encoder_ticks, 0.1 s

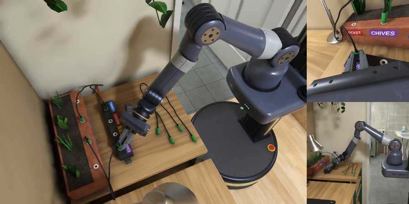R joints 7 67 80 124 41 30, 710 41 56, 78 45 -43, 50 -86 0, 12. Torso joints 508. Base. Camera 740 435 906, -21 -52 -83, -92 39 0
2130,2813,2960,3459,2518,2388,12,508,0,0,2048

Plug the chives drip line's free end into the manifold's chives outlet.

2128,2807,2960,3441,2499,2408,0,507,0,0,2048
